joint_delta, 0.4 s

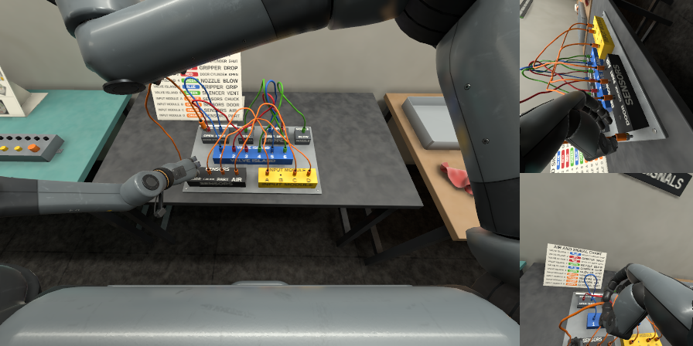R joints 117 22 -88 96 74 -81 135, 533 206 456, 16 31 -94, 90 -43 1, 0, tips 17 37 108, 24 51 109, 6 45 63, -14 42 56. L joints 55 80 -108 107 -46 -27 76, 521 265 102, 60 34 -72, -45 89 5, 25, tips 17 -26 123, 25 -67 125, 6 -67 125, -14 -68 121. Torso joints 773. Base. Head 0 57. Camera 120 0 714, 54 0 -84, 0 -100 0

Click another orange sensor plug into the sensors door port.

Rt500506497i499494496m500500500r500500500 L491492509482486508515500t500500500i500500500m500499500r500501500 B500500500
